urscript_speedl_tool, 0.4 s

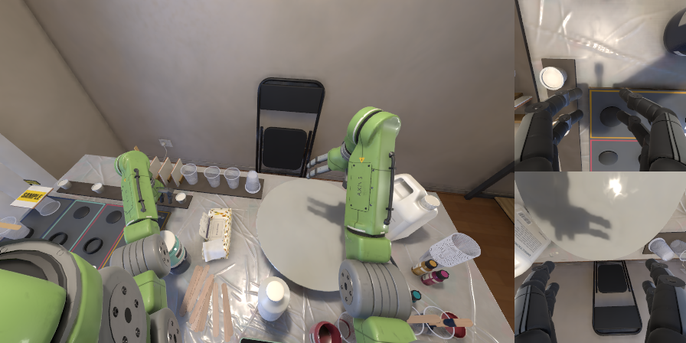R 243 482 413, 3 94 34, -99 -2 14, 126, tips 18 -74 147, 18 74 147, -18 74 147, -18 -74 147. L -384 694 411, 0 100 -1, -14 -1 -99, 52, tips 19 34 147, 18 -34 147, -18 -34 147, -18 34 147. Base. Camera 785, 0 75 66, 100 0 0

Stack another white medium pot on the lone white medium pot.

speedl(in_tool([0.000, 0.000, 0.000, 0.00, 0.00, 0.00]), a=5) # right
rq_move(0) # right
set_thumb([0.000, 0.000, 0.000]) # right
set_index([0.000, 0.000, 0.000]) # right
set_middle([0.000, 0.000, 0.000]) # right
set_ring([0.000, 0.000, 0.000]) # right
speedl(in_tool([0.057, -0.187, 0.035, 0.00, 0.00, 0.00]), a=5) # left
rq_move(150) # left
set_thumb([0.000, 0.000, 0.000]) # left
set_index([0.000, 0.000, 0.000]) # left
set_middle([0.000, 0.000, 0.000]) # left
set_ring([0.000, 0.000, 0.000]) # left
set_base([0.000, 0.000, 0.000])
